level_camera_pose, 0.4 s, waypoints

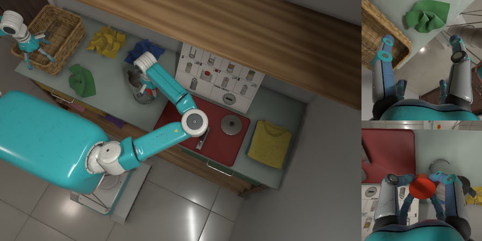R -133 1088 547, 1 100 0, -36 0 93, 43, tips 0 -27 122, 29 0 122, 0 29 122, -27 0 122. L -652 1055 705, 0 100 -1, 92 0 -40, 126, tips 0 73 123, 73 0 123, 0 -73 123, -73 0 123. Base. Camera 1330, 0 94 34, 100 0 0
R467772387501600500464500593043t500500500i500500500m500500500r500500500 L337764426500600499592500460126t500500500i500500500m500500500r500500500 B500500500

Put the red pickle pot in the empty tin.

R451773408501600500464500593028t500507498i489500497m502488496r510500497
